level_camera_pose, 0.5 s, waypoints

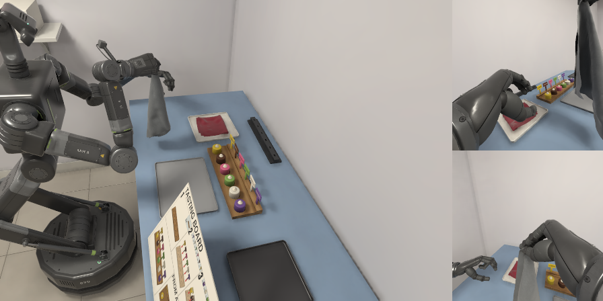R -250 522 1074, 16 62 77, 85 -48 21, 0, tips 16 45 124, 25 48 125, 6 48 126, -10 43 56, -22 42 51. L -243 741 1281, 42 64 -64, -78 62 11, 34, tips 15 -22 124, 24 -71 126, 6 -71 125, -10 -40 66, -21 -39 60. Base. Camera 1770, 5 66 75, 100 -7 0
R437630519516562577585452521000t500500500i500500500m500500500r500500500l500500500 L439685570542564436422562511034t500500500i500500500m500500500r500500500l500500500 B500500500

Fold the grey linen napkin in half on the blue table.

R437631519516562577585452521001t505533481i493483492m499483489r500499500 L435687562534561428410543494034r500500499l500500499
